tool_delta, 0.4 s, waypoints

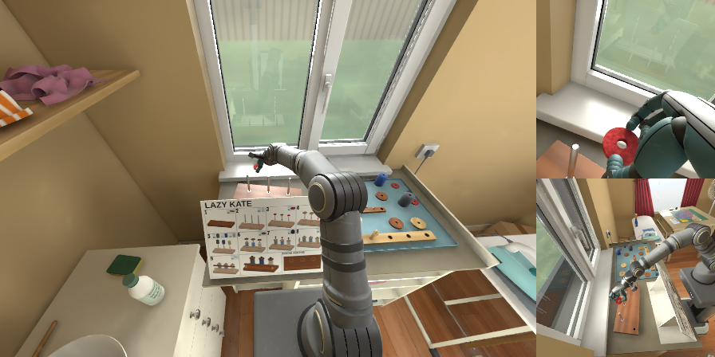R -49 528 621, -43 90 4, 9 0 100, 21, tips 14 16 91, 14 62 92, 5 37 54. Base. Camera 716, 0 69 72, 100 0 0

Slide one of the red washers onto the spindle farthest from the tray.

R532499523505501490485t500503499i500496499m500500500
